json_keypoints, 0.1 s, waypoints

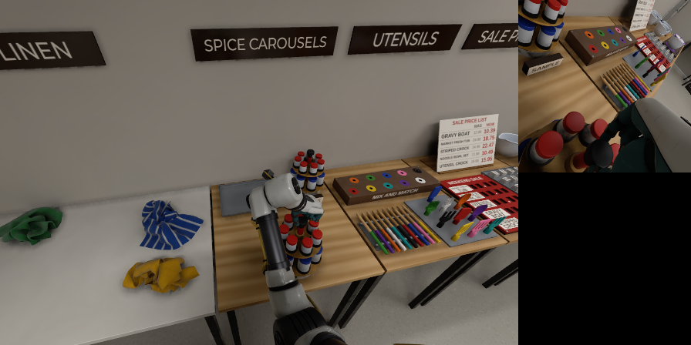R 466 -289 229, 0 0 -100, 25 -97 0, 16, tips 15 25 124, 16 68 125, 7 45 62, -10 43 56, -22 42 51. Base. Head -16 38. Camera 75 -28 781, 75 -22 -62, -28 -96 0
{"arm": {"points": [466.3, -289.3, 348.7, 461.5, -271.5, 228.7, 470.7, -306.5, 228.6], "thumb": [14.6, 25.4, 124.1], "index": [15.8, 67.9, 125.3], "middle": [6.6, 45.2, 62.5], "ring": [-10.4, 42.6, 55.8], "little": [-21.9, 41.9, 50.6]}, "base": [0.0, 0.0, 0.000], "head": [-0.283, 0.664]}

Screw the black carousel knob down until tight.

{"arm": {"points": [466.8, -288.6, 348.8, 464.6, -277.8, 228.8, 468.4, -298.6, 228.8], "thumb": [29.5, 60.4, 109.1], "index": [20.8, 35.9, 112.3], "middle": [6.6, 43.9, 63.6], "ring": [-10.6, 42.9, 55.8], "little": [-21.1, 41.0, 51.1]}, "head": [-0.286, 0.665]}
